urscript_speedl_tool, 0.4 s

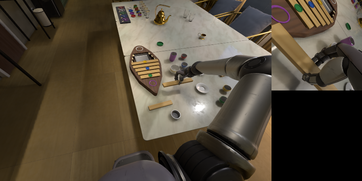R 296 571 479, 3 99 -12, -26 13 96, 28, tips 14 18 105, 18 59 106, 4 58 106, -8 34 55. Base. Head -15 55. Camera 675, 0 82 57, 100 0 0

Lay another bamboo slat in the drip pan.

speedl(in_tool([0.001, 0.000, 0.000, 0.00, 0.00, 0.00]), a=5)
rq_move(213)
set_thumb([0.000, 0.000, 0.000])
set_index([0.000, 0.000, 0.000])
set_middle([0.000, 0.000, 0.000])
set_ring([0.000, 0.000, 0.000])
set_base([0.036, 0.194, -0.026])
set_head([0.00, 0.00])
